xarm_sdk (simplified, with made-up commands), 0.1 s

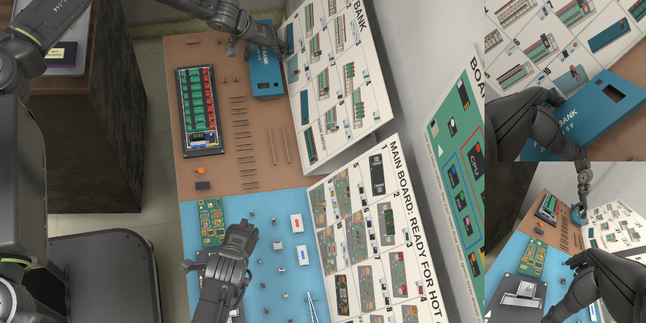R 464 -93 932, 0 1 -100, 42 91 1, 81, tips 13 -10 103, 18 89 104, 3 90 105, -10 90 102, -24 88 86. L 615 403 881, 0 0 -100, -100 3 0, 73, tips 12 2 105, 20 -84 106, 5 -82 105, -8 -35 47, -18 -35 43. Base. Camera 417 -417 2140, 7 39 -92, 99 -16 1
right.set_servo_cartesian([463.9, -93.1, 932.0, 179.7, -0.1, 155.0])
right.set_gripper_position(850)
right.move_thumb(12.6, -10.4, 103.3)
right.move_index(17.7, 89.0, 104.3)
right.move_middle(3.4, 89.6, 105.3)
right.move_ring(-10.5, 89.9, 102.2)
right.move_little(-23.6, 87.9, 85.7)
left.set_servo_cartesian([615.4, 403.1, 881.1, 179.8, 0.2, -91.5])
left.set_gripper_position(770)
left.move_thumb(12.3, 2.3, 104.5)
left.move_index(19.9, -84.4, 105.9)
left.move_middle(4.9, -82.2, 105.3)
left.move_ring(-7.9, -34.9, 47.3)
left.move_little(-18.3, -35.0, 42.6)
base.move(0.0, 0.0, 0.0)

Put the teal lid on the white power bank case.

right.set_servo_cartesian([463.7, -93.2, 932.0, 179.6, -0.1, 155.0])
right.move_thumb(12.5, -10.3, 103.3)
right.move_index(17.8, 89.0, 104.3)
right.move_middle(3.3, 89.6, 105.3)
right.move_ring(-10.6, 89.9, 102.2)
right.move_little(-23.7, 87.8, 85.8)
left.set_servo_cartesian([612.9, 401.7, 902.9, 179.8, 0.2, -91.5])
left.set_gripper_position(610)
left.move_thumb(12.5, -15.0, 105.0)
left.move_index(19.7, -78.7, 107.1)
left.move_middle(4.9, -72.7, 105.2)
left.move_ring(-8.9, -35.9, 47.3)
left.move_little(-18.0, -35.1, 42.4)
